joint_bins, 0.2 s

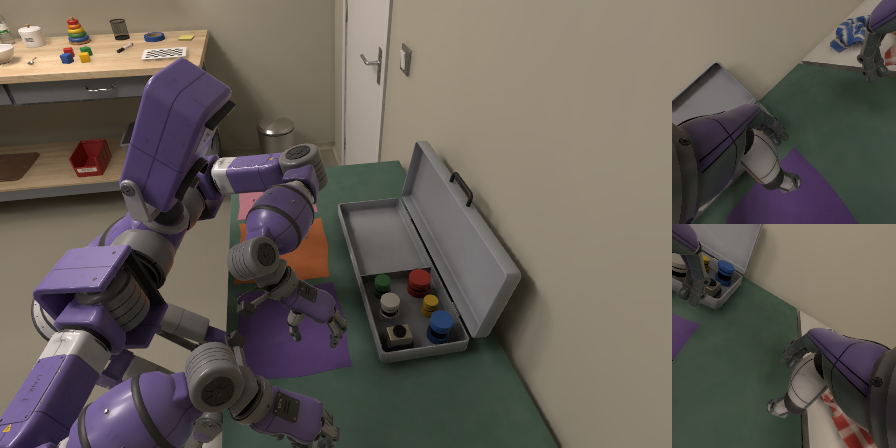R joints 136 93 -83 129 -102 73 -142, 452 -345 912, 0 0 -100, 100 1 0, 57, tips 15 11 124, 24 83 125, 7 83 125, -10 40 66. L joints 141 -3 -88 102 69 -97 103, 451 -155 914, 0 0 -100, -100 0 0, 55, tips 15 -12 125, 24 -82 126, 6 -82 125, -10 -40 66. Torso joints 264. Base. Camera 535 -638 1613, -7 77 -64, 100 9 0

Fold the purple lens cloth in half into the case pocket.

129 128 129 129 128 129 129 153 128 128 128 128 128 128 128 128 128 128 128 128 128 129 128 130 128 127 129 147 128 128 128 128 128 128 128 128 128 128 128 128 128 126 129 129
